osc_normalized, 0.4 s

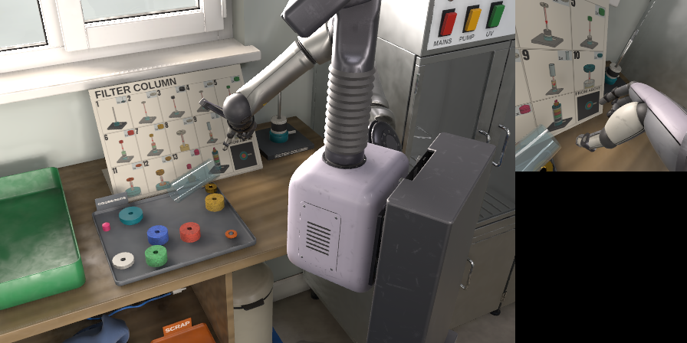R 497 -313 135, 43 0 -90, 1 -100 1, 40, tips 12 4 105, 13 75 105, 5 37 62, -8 34 55. Base. Camera -243 683 811, 47 -71 -53, -83 -55 -1

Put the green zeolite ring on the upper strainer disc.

[-0.053, 0.602, -0.020, 0.000, 0.000, 0.000, 0.01, 0.000, 0.000, 0.000, 0.000, 0.000, 0.000, 0.000, 0.000, 0.000, 0.000, 0.000, 0.000, 0.000, 0.000, 0.000]
